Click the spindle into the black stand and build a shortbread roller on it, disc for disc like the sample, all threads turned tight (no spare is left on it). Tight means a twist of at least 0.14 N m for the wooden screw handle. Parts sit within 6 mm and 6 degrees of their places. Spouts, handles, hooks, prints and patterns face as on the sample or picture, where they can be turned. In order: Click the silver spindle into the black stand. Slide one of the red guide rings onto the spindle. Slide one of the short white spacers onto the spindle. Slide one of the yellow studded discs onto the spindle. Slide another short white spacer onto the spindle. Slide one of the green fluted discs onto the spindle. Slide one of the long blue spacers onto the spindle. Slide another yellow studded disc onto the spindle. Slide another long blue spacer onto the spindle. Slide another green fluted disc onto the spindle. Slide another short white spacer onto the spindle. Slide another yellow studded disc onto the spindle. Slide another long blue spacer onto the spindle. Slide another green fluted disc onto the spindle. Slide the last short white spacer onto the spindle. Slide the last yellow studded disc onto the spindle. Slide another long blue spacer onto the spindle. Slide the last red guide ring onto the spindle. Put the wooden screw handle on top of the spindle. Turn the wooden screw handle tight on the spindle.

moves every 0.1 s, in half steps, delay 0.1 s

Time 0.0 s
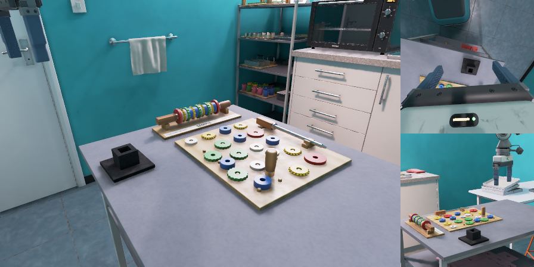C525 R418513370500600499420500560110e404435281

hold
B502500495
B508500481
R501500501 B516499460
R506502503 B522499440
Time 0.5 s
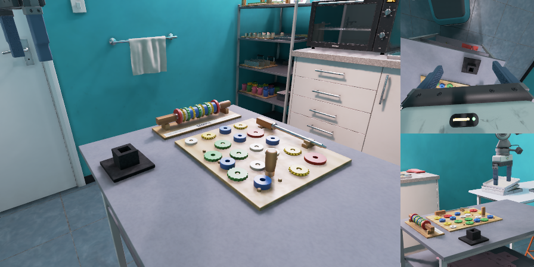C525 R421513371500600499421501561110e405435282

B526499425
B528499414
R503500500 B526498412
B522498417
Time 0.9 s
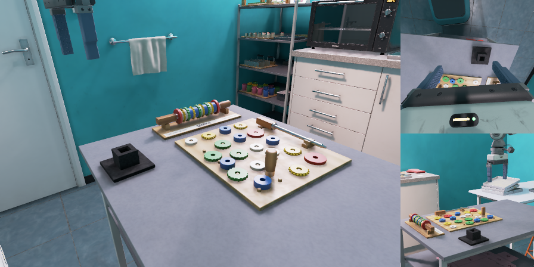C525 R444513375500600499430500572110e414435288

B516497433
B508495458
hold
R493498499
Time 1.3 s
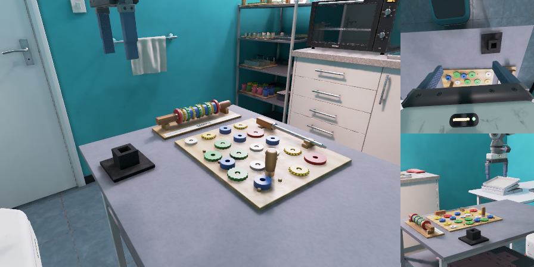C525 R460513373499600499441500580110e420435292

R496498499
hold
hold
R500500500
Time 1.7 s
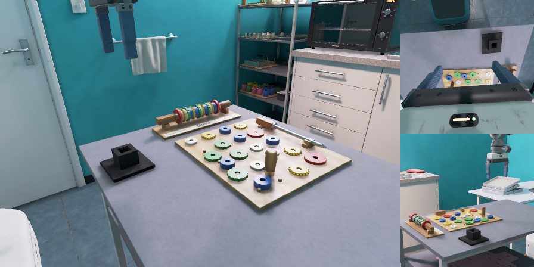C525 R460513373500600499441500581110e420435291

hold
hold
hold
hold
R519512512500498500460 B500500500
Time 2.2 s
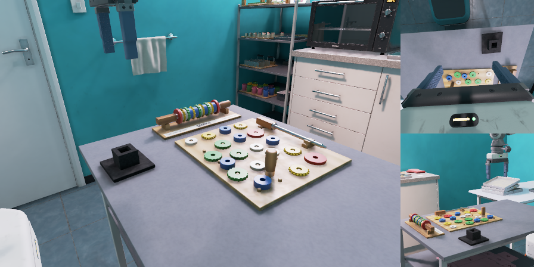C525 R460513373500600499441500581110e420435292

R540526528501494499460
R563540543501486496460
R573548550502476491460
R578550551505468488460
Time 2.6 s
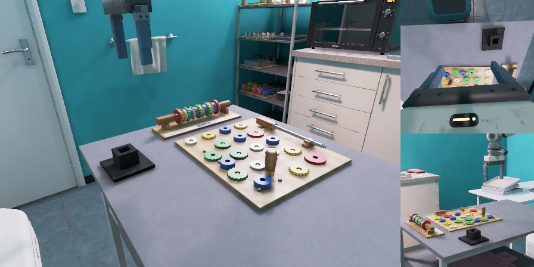C525 R468517378501600500437501578098e424435299

R578550551505464486460
R576548553505464486460
R575548551505462486460
R575546551506462487460
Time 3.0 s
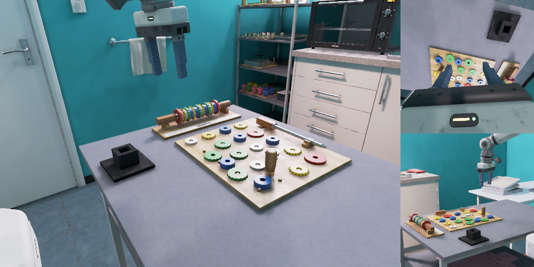C525 R483528389509600504421504561062e432438311

R575546551506462487465
R576546553505464486500
R576548553505464486500
R574546553506462487500
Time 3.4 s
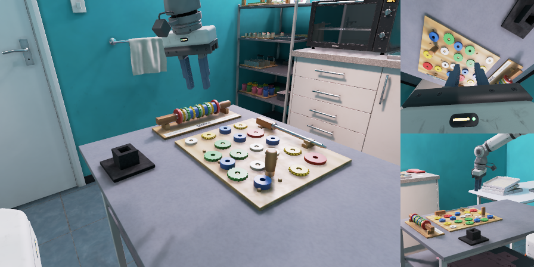C525 R498538400515598511408510538026e442443322

R574546553506462487500
R574546553505462486500
R574548553504464487500
R574546553505464488500
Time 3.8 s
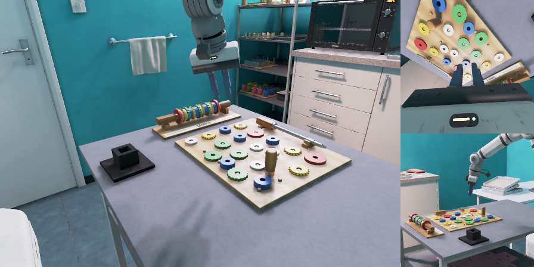C525 R514548411519596519402517513018e452451332

R574546553506462487500
R572546551506462487500
R572546551505464486500
R574546553505464486500
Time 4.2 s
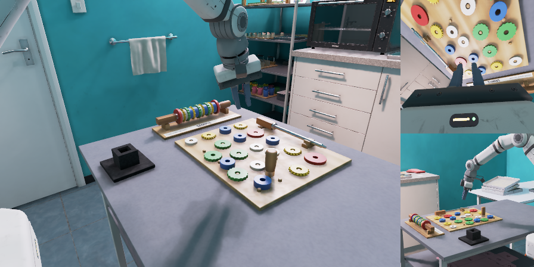C525 R528557422521594528404525488018e463462341

R572546554506462487500
R572546551506462487500
R571546553506464487500
R574546553505470488500
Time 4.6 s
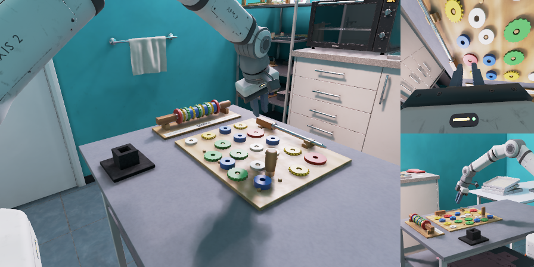C525 R543567433520591537413534464018e474476348

R571546553505476491500
R557538541503484494500
R538524526
R518508513
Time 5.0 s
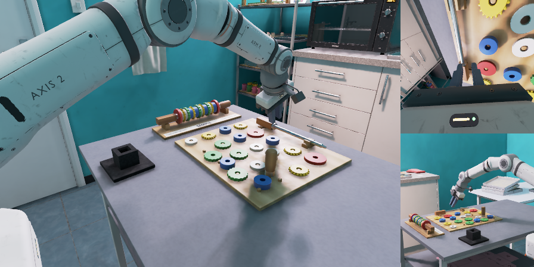C525 R557577443518589542423540450018e484497355

hold
hold
hold
hold
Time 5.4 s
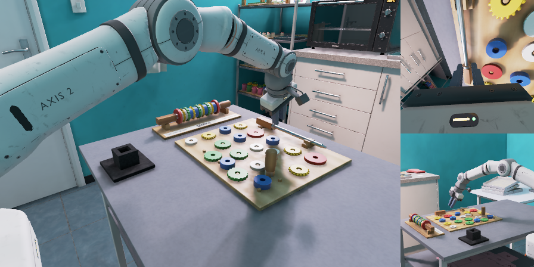C525 R559578445519588543423540450018e486501356

R503514511
R507528522
R510544528
R510544525
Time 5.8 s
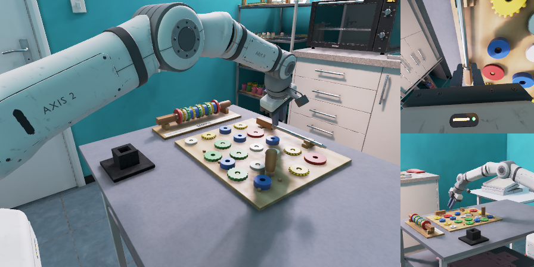C525 R560581447519588543423540450018e486506357

R507534517501500499500
R505522512501500499481
R503510506
hold
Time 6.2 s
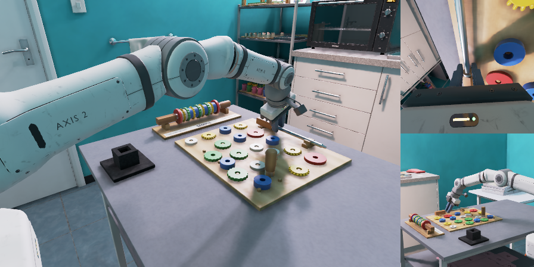C525 R561588451519588543423541450018e488517360

R500500500
hold
hold
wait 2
R499480501
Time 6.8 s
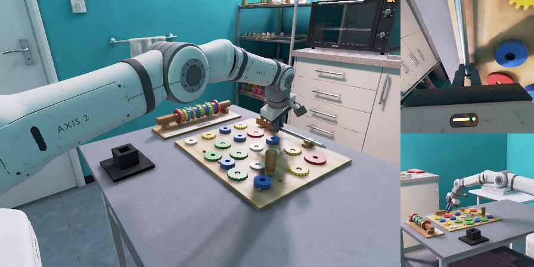C525 R562589452519588543423541450011e488518360

R494460500
R473440497499498499500
R446434492493498496500
R422442489481498491500
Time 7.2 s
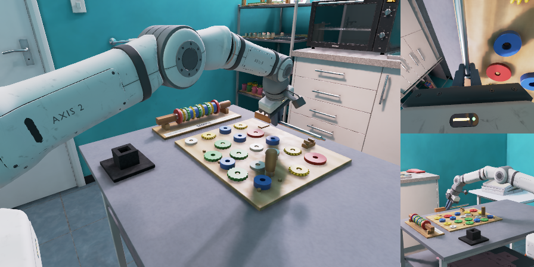C525 R558581451519588542424541449011e486512360

R407456486472496486500
R400470485468494485500
R399472484467494483500
R397476483467494483500
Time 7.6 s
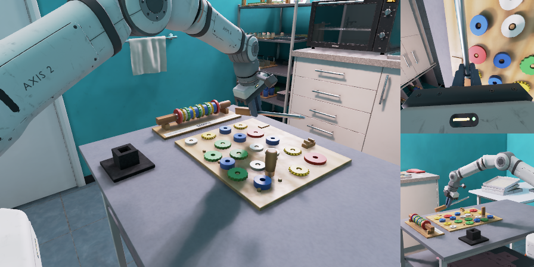C525 R540572448528593526430538440011e474491360

R397478486467494483500
R397478486467496483500
R399476484467496483500
R397476483467494483500
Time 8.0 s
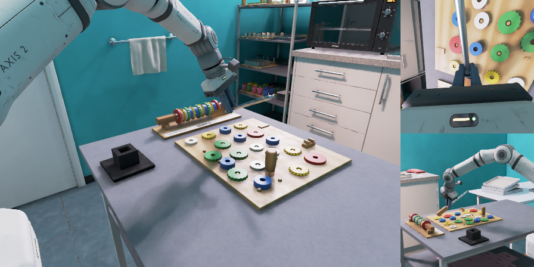C525 R519568445539592506437531429011e459481363

R399476484465494482500
R397476486465494482500
R397478486467496483500
R399476484467496483500
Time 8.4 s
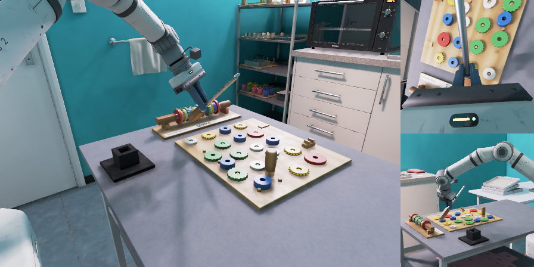C525 R498563441551585487444521420011e445476366

R399474484467496483500
R397474486465494482500
R397474486467494483500
R399476487471496485500
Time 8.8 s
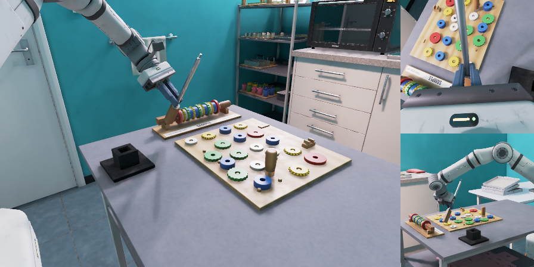C525 R477558437562573470449508414011e432477370

R405478489477498487500
R427482494485498492500
R453488495
R480494495
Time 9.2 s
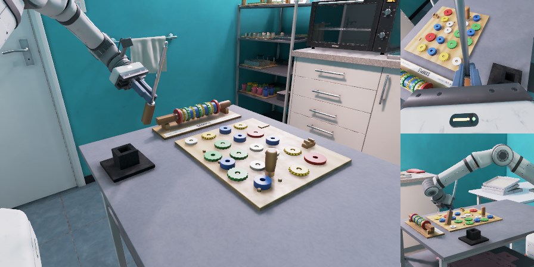C525 R460554435568563462451500413011e420479372

R493498499
hold
hold
R489498477495500493500
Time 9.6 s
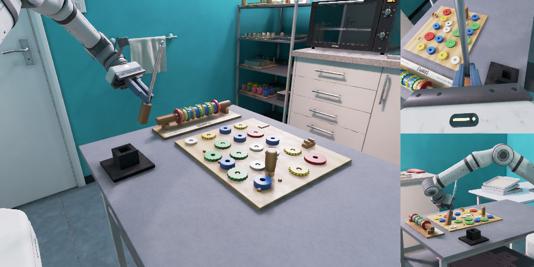C525 R458553435568563462451500413011e419478372

R476496452491500486500
R465492428486500477500
R460490416481500470500
R457492410480500466500
